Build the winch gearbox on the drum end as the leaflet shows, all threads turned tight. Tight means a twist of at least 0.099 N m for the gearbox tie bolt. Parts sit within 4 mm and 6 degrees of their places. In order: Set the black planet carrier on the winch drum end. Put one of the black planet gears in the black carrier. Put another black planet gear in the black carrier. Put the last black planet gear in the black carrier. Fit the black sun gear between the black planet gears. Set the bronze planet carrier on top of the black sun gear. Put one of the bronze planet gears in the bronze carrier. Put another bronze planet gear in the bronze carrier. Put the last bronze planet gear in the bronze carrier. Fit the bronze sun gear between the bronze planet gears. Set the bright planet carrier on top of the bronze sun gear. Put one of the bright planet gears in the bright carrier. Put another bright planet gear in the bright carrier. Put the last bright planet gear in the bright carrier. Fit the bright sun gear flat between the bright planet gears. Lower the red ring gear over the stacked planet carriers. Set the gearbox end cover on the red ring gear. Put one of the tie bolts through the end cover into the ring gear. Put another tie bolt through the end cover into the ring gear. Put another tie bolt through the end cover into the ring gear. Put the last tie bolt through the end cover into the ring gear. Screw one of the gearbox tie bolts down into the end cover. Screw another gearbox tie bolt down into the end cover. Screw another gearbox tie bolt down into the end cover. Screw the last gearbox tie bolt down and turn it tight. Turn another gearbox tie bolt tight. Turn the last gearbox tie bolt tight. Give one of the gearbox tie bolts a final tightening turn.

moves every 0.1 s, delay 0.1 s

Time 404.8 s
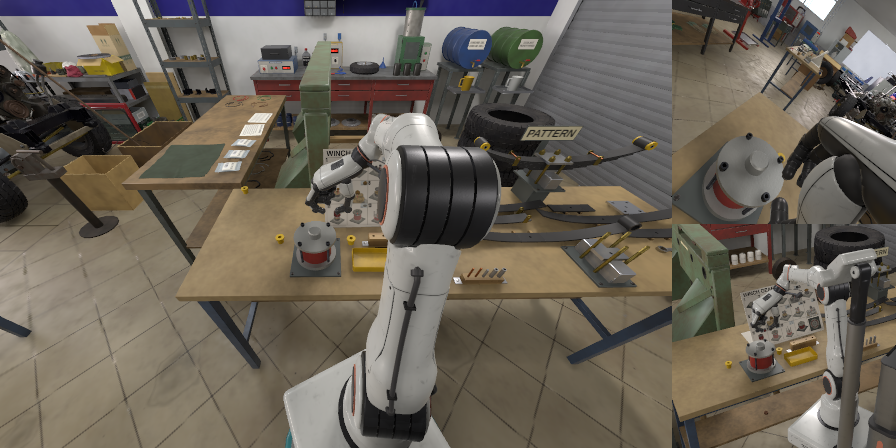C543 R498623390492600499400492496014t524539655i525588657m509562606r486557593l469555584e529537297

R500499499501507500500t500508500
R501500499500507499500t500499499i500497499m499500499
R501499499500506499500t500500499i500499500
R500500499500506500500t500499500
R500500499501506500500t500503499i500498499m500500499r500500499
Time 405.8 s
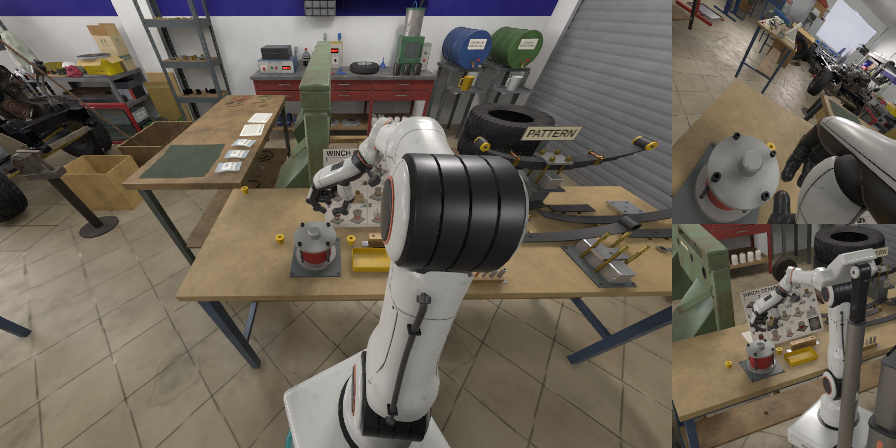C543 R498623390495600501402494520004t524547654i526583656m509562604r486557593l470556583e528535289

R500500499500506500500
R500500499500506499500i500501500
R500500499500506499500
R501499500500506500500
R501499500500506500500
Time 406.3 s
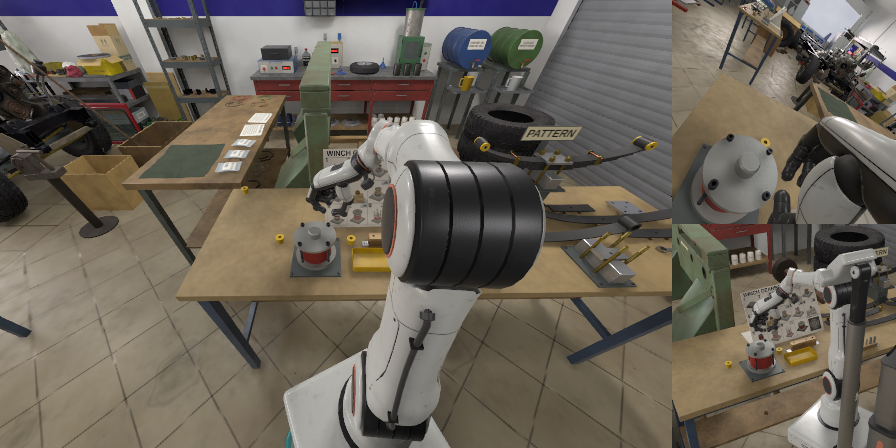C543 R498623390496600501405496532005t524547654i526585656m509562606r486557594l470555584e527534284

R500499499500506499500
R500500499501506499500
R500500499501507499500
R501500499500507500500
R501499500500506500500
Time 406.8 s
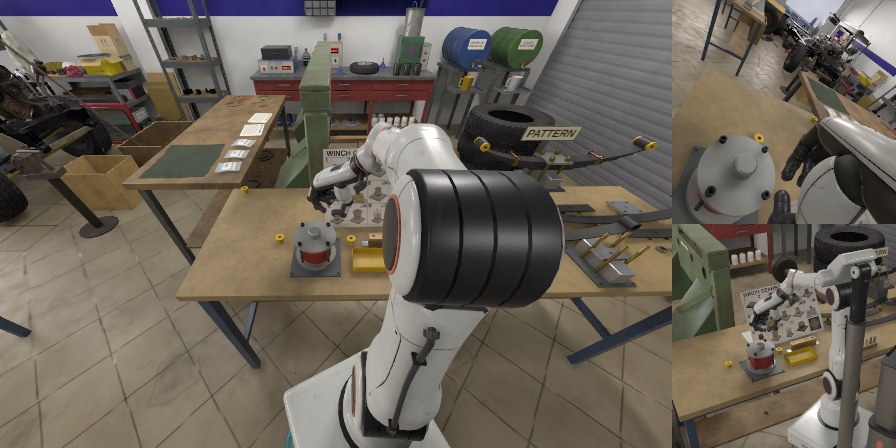C543 R498623390497600501410497543005t524547654i526585656m509562606r486557594l470555584e527534280

R501500500500506499500
R500500499500506499500
R500499499500506499500
R500499500500506499500
R500500500500506500500
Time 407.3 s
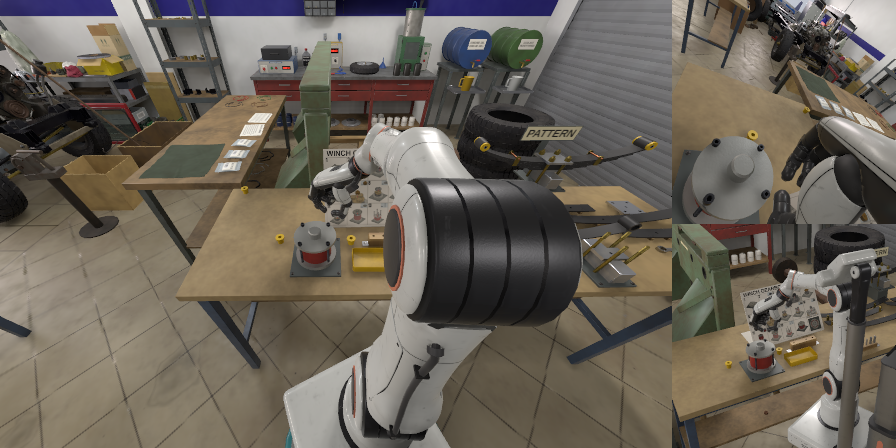C543 R498624390498600501416498554005t524547654i526585656m509562606r486557594l470555584e527534277

R500500499500507500500
R501500499500507499500
R500499499500506499500
R500501500500506500500
R501503500500506500500
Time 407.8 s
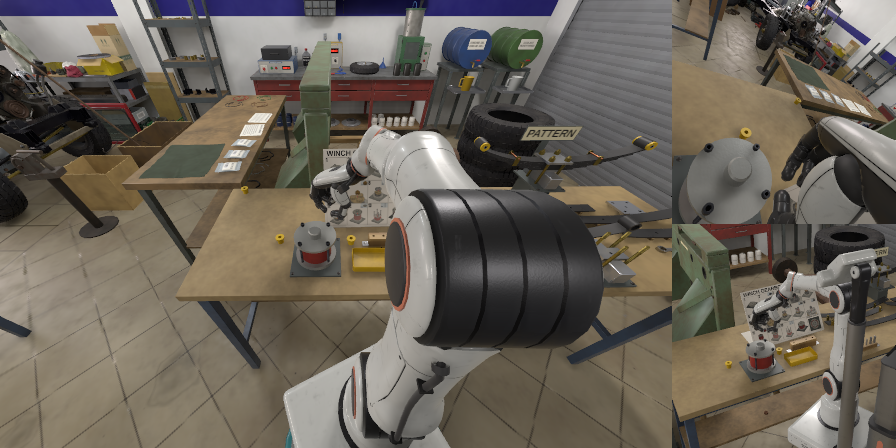C543 R498624390499600500423499564005t524547654i526585656m509562606r486557594l470555584e527534273

R501506499500505499500
R500509499500504499500
R500511500
R500511500500501500500
R501508500
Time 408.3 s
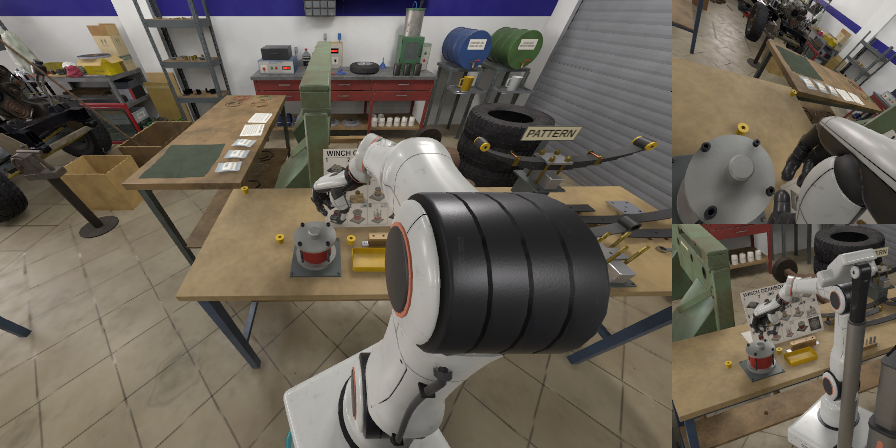C543 R498629390500600500428500569005t524547654i526585656m509562606r486557594l470555584e527534272

R500506499
R500504499
R500502499
hold
hold
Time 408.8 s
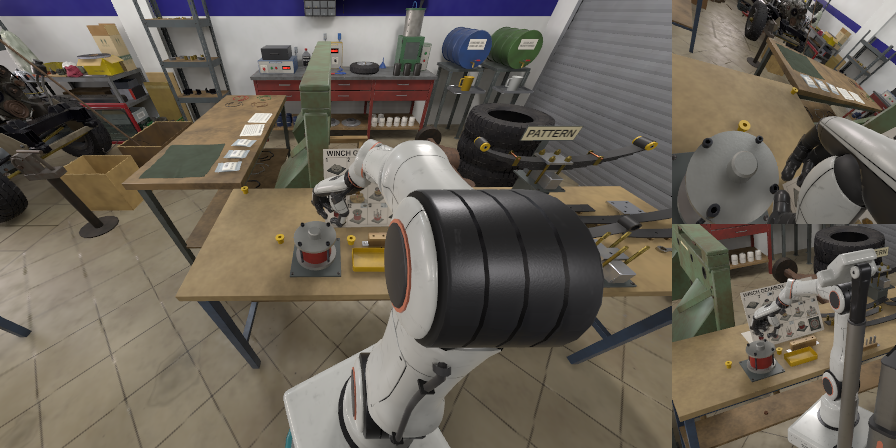C543 R498631390500600500428500569005t524547654i526585656m509562606r486557594l470555584e527534273

hold
R499505498500501500500
R497510497t500502500i500498500
R498512498i500498499m500500499r500500499
R499511499i500499500m500501500r499500500
R497507496t500502499i500497499m500500499r500500499
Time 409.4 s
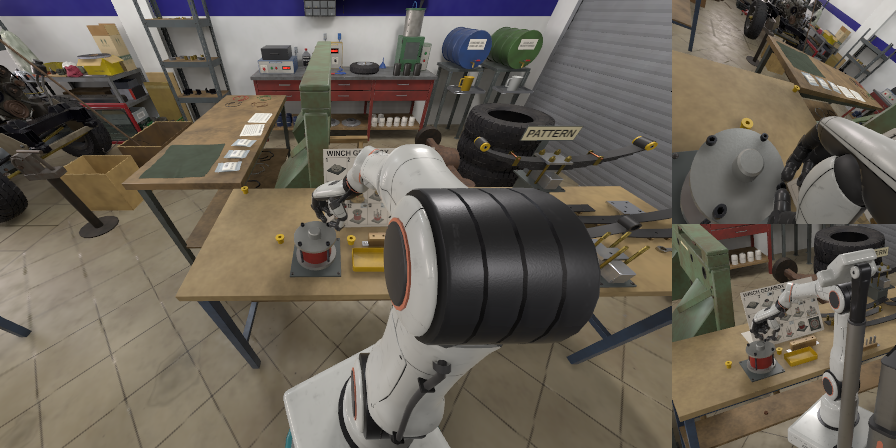C543 R497635390500600500429500570002t524549654i526584656m509561605r486557594l470555584e527534274

R495502493t501505498i501494498m500500496r500500496l500501497
R497499493t500501500i500499500m500500501r500501500l500501500
R502499495t500499501i500502501r500500501l500500501
R508499499
R511499503
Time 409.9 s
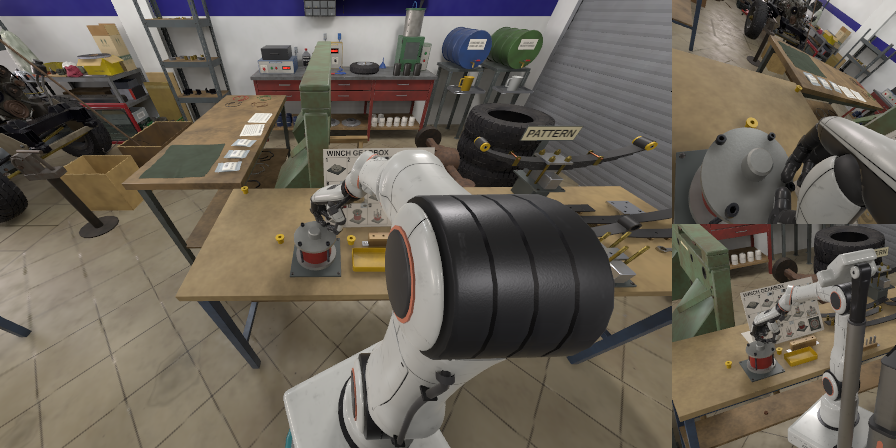C543 R497637387500600500429500570000t525551654i526582656m509561605r486557593l470556584e527533272

R513500506t500499501
R513502509i499497500
R504502510
R493501509i500494498
R488499504
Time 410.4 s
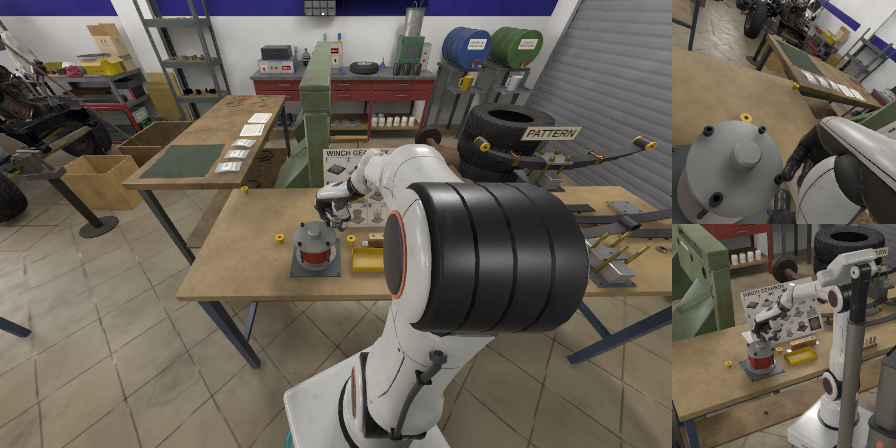C543 R500637391500600500429500570002t525549655i525584657m509562606r486557593l470555584e526534275

R488499498i500500499
R489499494i500501500
R490500491t502504498
R497500489t503506498
R507499490t502507497
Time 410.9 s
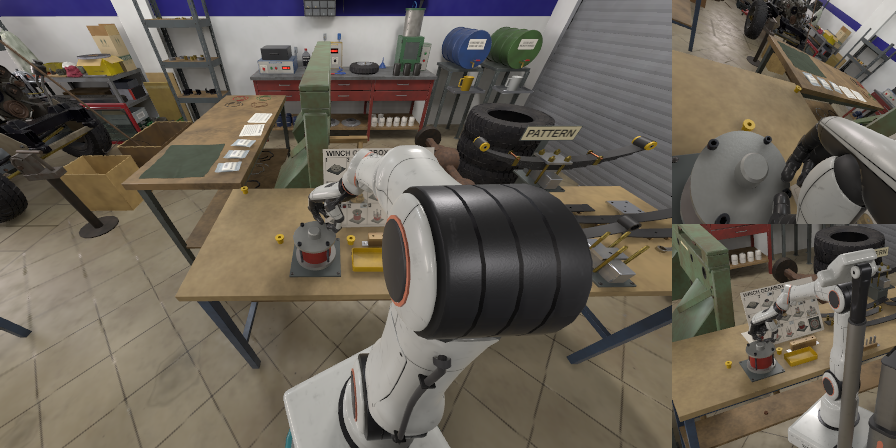C543 R494637389500600500428500570004t524547655i526584656m509562606r486557594l470555584e526534275

R513499495t501503499
R514500501t500500501
R513500506
R512501508t500498501i500497500
R504502509t499499500i500495499
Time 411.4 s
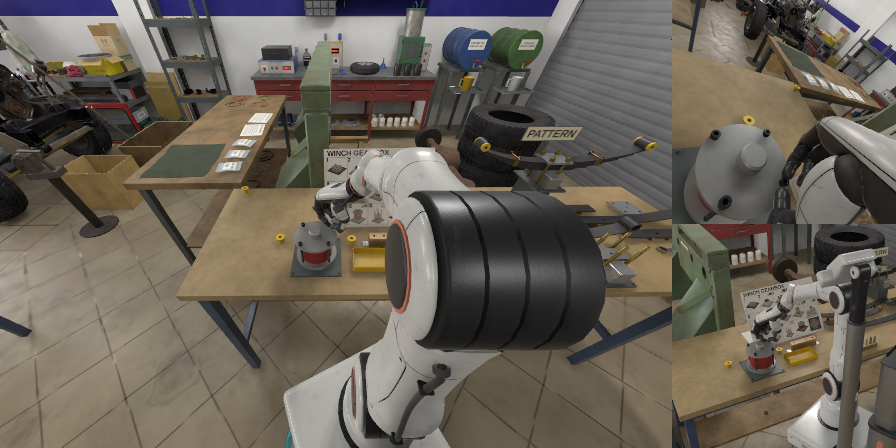C543 R500636389500600500429500570003t525551655i525588658m509562606r486557593l470555584e527533273

R493501509500500500500i500494498
R488500505
R487499498i500499500
R488499493i500501500
R490500491t503503499
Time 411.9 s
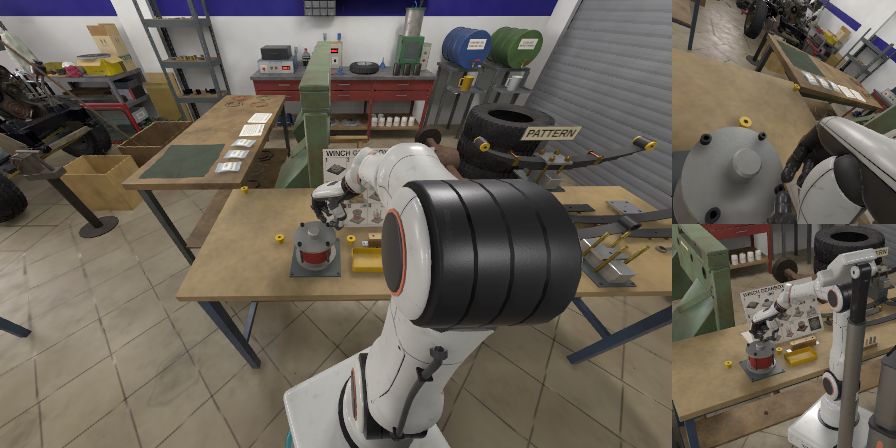C543 R496637391500600500428500570005t521546656i525583657m509562606r486557594l470555584e526534276

R497500489t505505498
R507499490t504506498
R513499495
R513500501t499500500
R512500506
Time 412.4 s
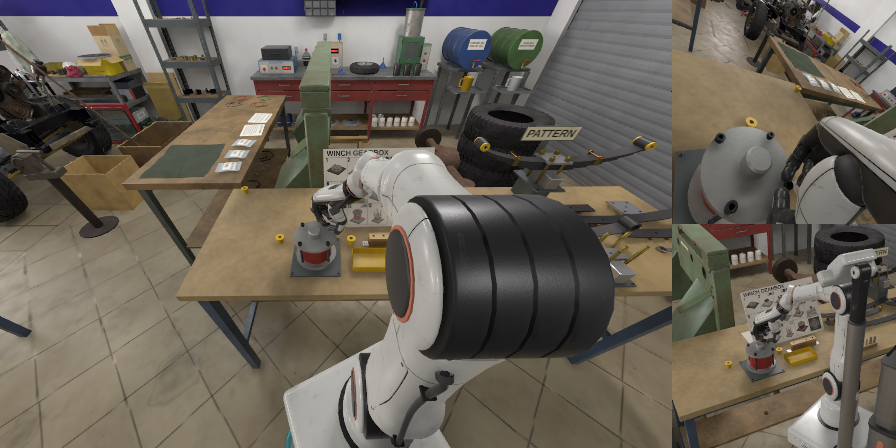C543 R498636387500600500428499570001t526551654i526585657m509562606r486557593l470555584e527533272

R512501508
R504501510i500495499
R494501509i500494498
R488500505
R487499498i500499500
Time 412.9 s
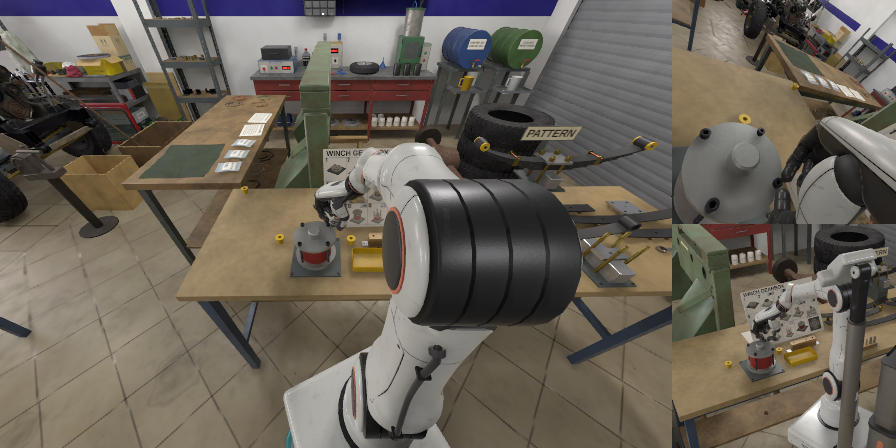C543 R498637392500600500428500570001t525550654i525583656m509562606r486557594l470555584e527534276

R488499493i500501500
R490500491
R497500489t504506499
R507500490t503506498
R513499494
